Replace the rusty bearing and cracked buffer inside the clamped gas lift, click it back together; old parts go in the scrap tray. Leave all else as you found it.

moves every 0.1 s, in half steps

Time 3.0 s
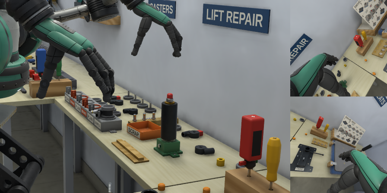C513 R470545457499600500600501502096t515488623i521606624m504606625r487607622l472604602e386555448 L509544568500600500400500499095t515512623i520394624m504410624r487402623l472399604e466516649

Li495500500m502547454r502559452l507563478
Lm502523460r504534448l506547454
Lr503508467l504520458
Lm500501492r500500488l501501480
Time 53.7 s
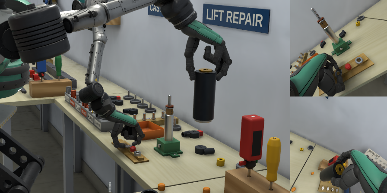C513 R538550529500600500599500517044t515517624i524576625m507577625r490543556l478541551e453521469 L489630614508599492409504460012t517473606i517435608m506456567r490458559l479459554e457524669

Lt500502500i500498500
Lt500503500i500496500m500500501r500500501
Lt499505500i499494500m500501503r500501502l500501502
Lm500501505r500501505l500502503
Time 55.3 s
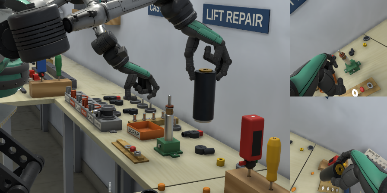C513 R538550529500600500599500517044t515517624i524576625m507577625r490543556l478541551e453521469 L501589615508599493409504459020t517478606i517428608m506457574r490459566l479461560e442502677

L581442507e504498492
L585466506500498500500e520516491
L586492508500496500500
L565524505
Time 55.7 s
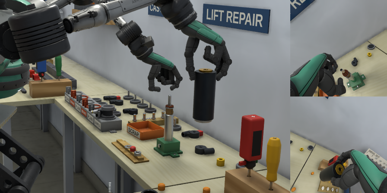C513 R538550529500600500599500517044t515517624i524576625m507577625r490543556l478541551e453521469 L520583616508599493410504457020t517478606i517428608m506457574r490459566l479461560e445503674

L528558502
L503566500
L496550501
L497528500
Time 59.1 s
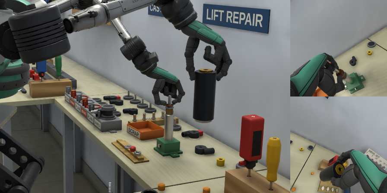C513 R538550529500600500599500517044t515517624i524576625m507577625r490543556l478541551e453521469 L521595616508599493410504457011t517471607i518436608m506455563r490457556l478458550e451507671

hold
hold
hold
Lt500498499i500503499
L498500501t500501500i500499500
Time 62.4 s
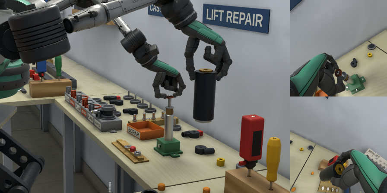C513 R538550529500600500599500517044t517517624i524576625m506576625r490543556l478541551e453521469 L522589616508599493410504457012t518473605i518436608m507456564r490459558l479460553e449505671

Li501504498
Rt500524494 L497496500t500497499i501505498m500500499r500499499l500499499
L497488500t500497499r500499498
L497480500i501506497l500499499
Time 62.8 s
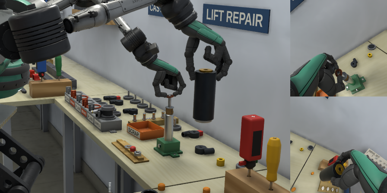C513 R538550529500600500599500517044t516517624i524576625m506577625r490543556l478541551e453521469 L521587616508599493410504457011t518471606i518436608m507456564r490458557l478459552e448504672

L497466500t500497499i501507498m500499499r500499499
L496458505500502500500t500499499i500505498
L487474524502514499500i500504499m500500501r500500501l500501501
L478500545503528498500m500501503r500501502
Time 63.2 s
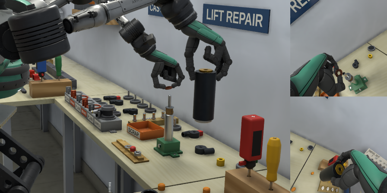C513 R538550529500600500599500517044t516517624i524576625m506577625r490543556l478541551e453521469 L520582619508599493407505464011t518472606i518436608m507455564r490457557l478459552e444503675

L472526557505534497500l501501502e442536568
L471540560505536497500e440548567
L470548558505538497500t499498498i500505498
L470548558505538497500t499497498i501506498m500500499l500500499
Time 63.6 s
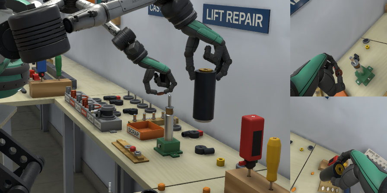C513 R538550529500600500599500517044t516517624i524576625m506577625r490543556l478541551e453521469 L514590632509599494401508491011t518472606i518436608m506456566r490458558l479459553e431512689

L470548558505538497500t499496498m500500498r500499499l500499499
L470546558503536498500i501507497r500499498l500499498
L468546559503536498500t500495498i501508497m500499498
L468548559505538497500
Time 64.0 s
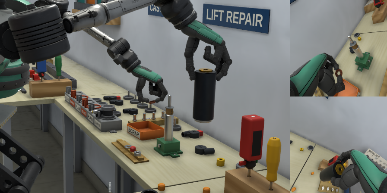C513 R538550529500600500599500517044t516517624i524576625m506577625r490543556l478541551e453521469 L508600644510599494402511519011t518472607i518436608m507455563r490457557l478458551e416523698

L469552556505538497500t500495497
L472556554505536497500
L474566550503534498500
L477574543503532498500
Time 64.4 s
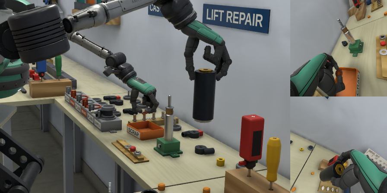C513 R538550529500600500599500517044t516517624i524576625m506577625r490543556l478541551e453521469 L502614655511599493411513543011t518472607i517436609m506455563r490457556l478458551e405534701

L485564528503520498500
Rt500524494m501487496 L494546512503508498500
L498524504t499497498i501506497r499499499
Lt499499498i501504498m500500501r499500500
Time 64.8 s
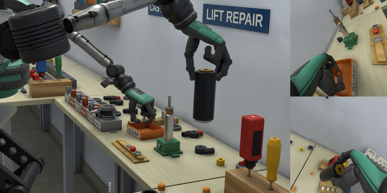C513 R538550529500600500599500517044t515517624i524576625m507577625r490543556l478541551e453521469 L501622658512599494414513549011t518472607i517436609m506455563r490457556l478458551e410531700

Lm500501502r500501501l500501501
L497498500500502500500m500501503r500501502l501501502
Lr500501502
hold
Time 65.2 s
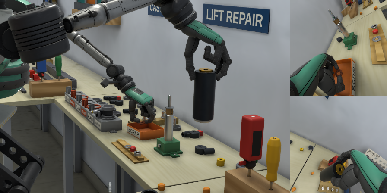C513 R538550529500600500599500517044t515517624i524576625m507577625r490543556l478541551e453521469 L501622658512599494414513549011t517472606i518436608m506456566r490458558l479459553e410531700

L500500500
L497516500
L496534498
L497542500
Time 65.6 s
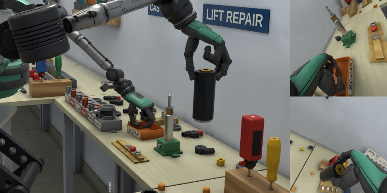C513 R538550529500600500599500517044t515517624i524576625m507577625r490543556l478541551e453521469 L500627658512599494414513549011t517472606i518436608m506456566r490458558l479459553e413530699

L500540500
L498524501
L498508501
hold
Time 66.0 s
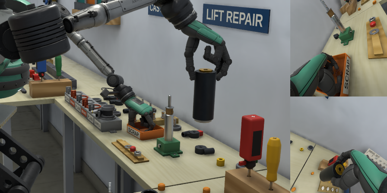C513 R538550529500600500599500517044t515517624i524576625m507577625r490543556l478541551e453521469 L501632658512599494414513549011t517472606i518436608m506456566r490458559l479459553e417531699

hold
Rt502525494i498489498m499487496
Lt500499500i500503499m500500501r500500501l500500501
Li500501500
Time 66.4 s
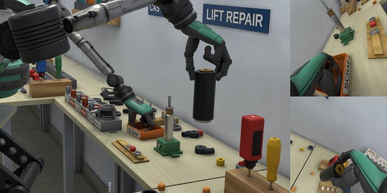C513 R538550529500600500599500517044t515517624i524576625m506577625r490543556l478541551e453521469 L501632658512599494414513549011t517472606i518436608m506456567r490458559l478459554e417531699

L498502501t500501500i500499500m500500499r500500499l500500499
Lt500502500i500499500m500500499r500500499l500500499
Lt500503501i500498500
Lt500503501i500498500
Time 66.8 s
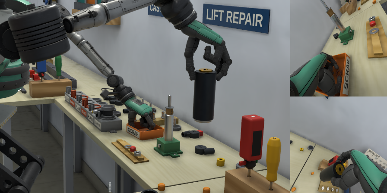C513 R538550529500600500599500517044t515517624i524576625m506577625r490543556l478541551e453521469 L500632658512599494414513549014t517473606i518434609m506456566r490458558l478460553e417532699

Lt499506502i499494500m500500501r500500501l501500501
L499498498t499507501i499495499m500501504r500502503l501501502
L499496498m500500506l501502503
L497474500t500504499m500500506r500502503l501502503
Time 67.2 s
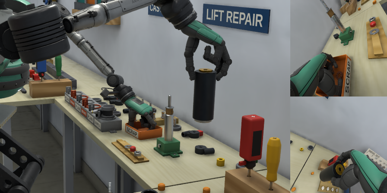C513 R538550529500600500599500517044t515517624i524576625m506577625r490543556l478541551e453521469 L500631658511599494414513549023t516480607i517429608m506456571r490460561l479461555e417531699

L499448498t500501499m500500504r500500502
L503424490498494501500t500498500r500500502l500500502e452498512
L506414481498486501500t500497500m500500501r500500502e446526511
L515416470498478501500m500500501r500500502l500500502
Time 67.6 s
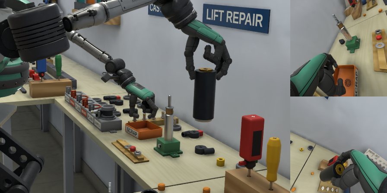C513 R538550529500600500599500517044t515517624i524576625m506577625r490543556l478541551e453521469 L502615655512599494411513543021t516479606i517429608m506456573r490461564l479462558e407532701

L522424458497470502500r500500502
L529432450497466502500l500500501
L529444448497464502500r500499501l500499501
L526452447495464503500r500499501
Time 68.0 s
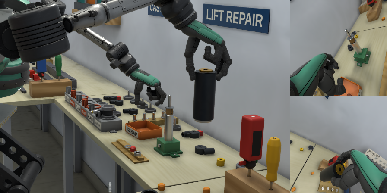C513 R538550529500600500599500517044t515517624i524576625m506577625r490543556l478541551e453521469 L507602644510599495403511520020t516478606i517429608m506456574r490460565l478461559e413526699

L526454447494466502500
L526456447494466502500
L525458445495466503500
L525458445495466503500
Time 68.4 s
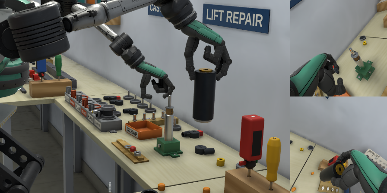C513 R538550529500600500599500517044t515517624i524576625m506577625r490543556l478541551e453521469 L513593633509599494401509495020t516478606i517429608m506456574r490460566l478461559e426515693

L526456447495466503500
L526456447495466503500
L525458445495466503500
L525470448497466502500
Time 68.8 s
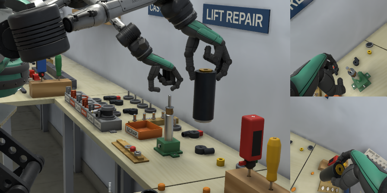C513 R538550529500600500599500517044t515517624i524576625m506577625r490543556l478541551e453521469 L519584621508599493405506469020t516478606i517429608m506456574r490460566l478461559e440506681

L523488452497468502500
L514526468496480501500
Rt503525494 L506564488497492500500
L501568502
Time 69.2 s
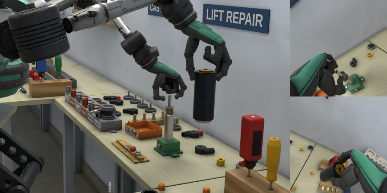C513 R538550529500600500599500517044t516517624i524576625m506577625r490543556l478541551e453521469 L522592616508599493410504457020t516478606i517429608m506456574r490460566l478461560e449506671

L498548501
L497524500
hold
L498500501
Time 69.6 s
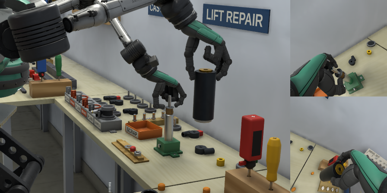C513 R538550529500600500599500517044t517517624i524576625m506576625r490543556l478541551e453521469 L521597616508599492410504457020t516478606i517429608m506456574r490460566l478461559e452508670

hold
hold
hold
Lt501496500i501505500
Rt500525494 Lt501495500
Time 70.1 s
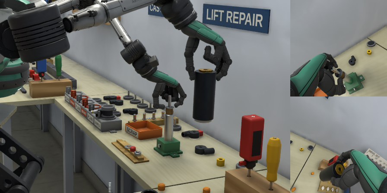C513 R538550529500600500599500517044t517517624i524576625m506576625r490543556l478541551e453521469 L521597616508599492410504457019t516477606i517429608m506456574r490460566l478461559e452508670

L498500501i501505500
Li500505500
Lt500499500i500505500
Lt500502500i500501499
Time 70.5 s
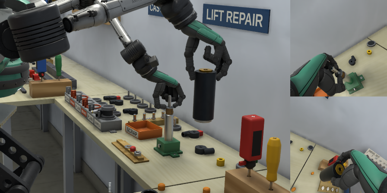C513 R538550529500600500599500517044t516517624i524576625m506577625r490543556l478541551e453521469 L522597616508599492410504457013t517474606i517435608m506456574r490460566l478461559e451508670

Lt500499499i501502498m500500498r500500498l501500499
Lt500498499m500500497r500500497l501500497
Lt500496499i500504499m500500497
Lm500500497r500500497l500500497
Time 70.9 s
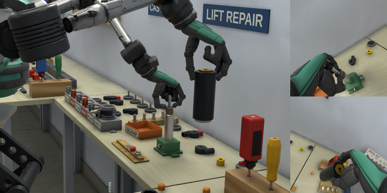C513 R538550529500600500599500517044t516517624i524576625m506577625r490543556l478541551e453521469 L521597616508599492410504457012t517473606i518435607m506456571r490460563l479461557e451508670

L500494500m500500497r500500497
L498478501m500500497l500499498
L498464501r500499498
L497460500
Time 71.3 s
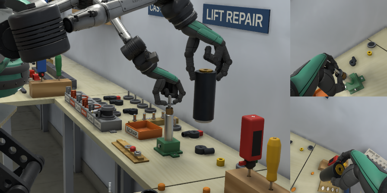C513 R538550529500600500599500517044t516517624i524576625m506577625r490543556l478541551e453521469 L522593616508599492410504457012t517472606i517435608m507456568r490459560l479460555e450507671

L497466500
hold
L500494500t500497499i501507498m500499498r499499498l500499499
Lt500499499i501505498l500499498
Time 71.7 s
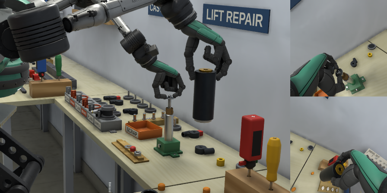C513 R538550529500600500599500517044t516517624i524576625m506577625r490543556l478541551e453521469 L521589616508599492410504457011t517472606i517435608m507456567r490459560l479460554e449505672

Ll500500499
Lt500498499r500500501
L499494498m500501501r500500501
L499486498
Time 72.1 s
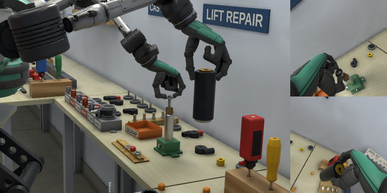C513 R538550529500600500599500517044t516517624i524576625m506577625r490543556l478541551e453521469 L522589616508599493410504457011t517472607i518435608m507456566r490458559l478460553e449505672

L497474500
L497458500i501505498
L485462503
L455490510
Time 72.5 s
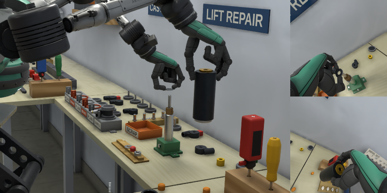C513 R538550529500600500599500517044t516517624i524576625m506577625r490543556l478541551e453521469 L519582616509599492410505457011t517472607i518435608m507456567r490458559l478460553e446502673

L430524515e471514535
L422546518500502500500
L422560518
L424566517
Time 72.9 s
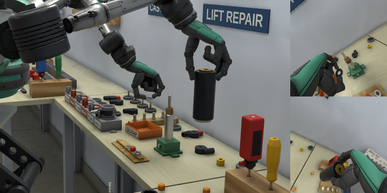C513 R538550529500600500599500517044t516517624i524576625m506577625r490543556l478541551e453521469 L503592620509599492409504458011t517472607i518435608m507456567r490458559l478460553e440506681

L427572515503500500500
L434576515
L442580514
L449586511
